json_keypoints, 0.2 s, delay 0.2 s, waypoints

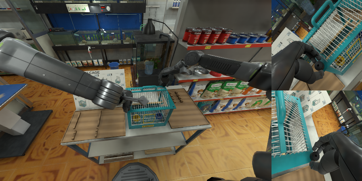R 530 -239 246, -1 0 -100, 63 77 -1, 28, tips 15 25 125, 24 68 126, 7 68 125, -10 40 66, -21 39 60. L 359 10 248, 0 0 -100, -96 29 0, 27, tips 15 -26 124, 24 -68 125, 6 -68 125, -10 -40 66, -21 -39 59. Base. Head -5 43. Camera 75 -8 628, 73 -6 -68, -9 -100 0
{"right": {"points": [530.9, -238.7, 366.3, 514.6, -257.5, 246.5, 545.0, -220.5, 246.1], "thumb": [14.8, 25.3, 124.7], "index": [24.2, 68.3, 125.9], "middle": [6.5, 68.2, 125.4], "ring": [-9.6, 40.3, 65.6], "little": [-21.1, 38.8, 59.9]}, "left": {"points": [358.6, 10.1, 367.7, 336.1, 16.8, 247.6, 381.1, 3.0, 247.7], "thumb": [15.3, -25.8, 124.4], "index": [23.6, -67.7, 124.9], "middle": [6.0, -67.9, 125.3], "ring": [-9.6, -40.5, 66.2], "little": [-21.4, -39.0, 59.4]}, "base": [0.0, 0.0, 0.000], "head": [-0.086, 0.751]}

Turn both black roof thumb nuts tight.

{"right": {"points": [531.8, -238.1, 366.7, 533.5, -262.8, 246.9, 528.2, -215.6, 246.5], "thumb": [14.7, 25.5, 124.7], "middle": [6.5, 68.1, 125.4], "ring": [-9.6, 40.4, 65.6], "little": [-20.8, 38.7, 59.9]}, "left": {"points": [358.8, 8.6, 367.7, 338.3, -2.8, 247.8, 378.1, 19.7, 247.6], "thumb": [15.4, -26.3, 124.5], "index": [23.6, -67.6, 124.9], "middle": [6.0, -67.1, 125.2], "ring": [-9.6, -39.6, 66.2], "little": [-21.3, -38.8, 59.3]}, "base": [-0.5, 0.1, 0.000], "head": [-0.085, 0.749]}
